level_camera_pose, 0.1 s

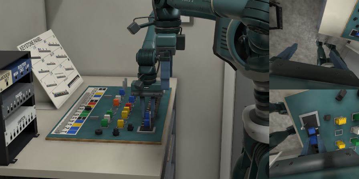R 38 551 1483, 1 100 0, -99 1 14, 21. L 77 306 1084, 0 100 0, 14 0 99, 110. Base. Camera 1487, -1 30 96, 100 2 0
R509638621501600500401501514021 L519577521500600500514500599110 B500500500

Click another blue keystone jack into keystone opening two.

R509640620501600500401501514000
